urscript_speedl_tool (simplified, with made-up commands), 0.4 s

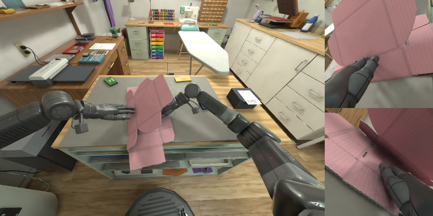R 17 493 366, -21 98 -3, -96 -21 -20, 29, tips 55 104 74, 27 143 97, 4 154 101, -18 144 98, -39 120 89. L -209 434 286, 1 100 2, -75 3 -66, 31, tips 55 -104 74, 27 -143 97, 4 -156 99, -18 -145 97, -40 -121 88. Base. Head -9 39. Camera 468, 2 74 67, 100 -3 0

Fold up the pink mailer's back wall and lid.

right: speedl(in_tool([0.000, 0.000, 0.000, 0.00, 0.00, 0.00]), a=5)
right: rq_move(216)
right: set_thumb([0.000, 0.000, 0.000])
right: set_index([0.001, 0.007, -0.007])
right: set_middle([0.001, -0.002, 0.001])
right: set_ring([-0.001, 0.002, -0.003])
right: set_little([0.000, 0.000, 0.000])
left: speedl(in_tool([-0.016, 0.010, -0.009, 0.00, 0.00, 0.00]), a=5)
left: rq_move(183)
left: set_thumb([0.000, 0.000, 0.000])
left: set_index([0.000, 0.000, 0.000])
left: set_middle([0.003, 0.006, 0.009])
left: set_ring([0.000, 0.000, 0.000])
left: set_little([0.000, 0.000, 0.000])
set_base([0.000, 0.000, 0.000])
set_head([0.00, 0.00])
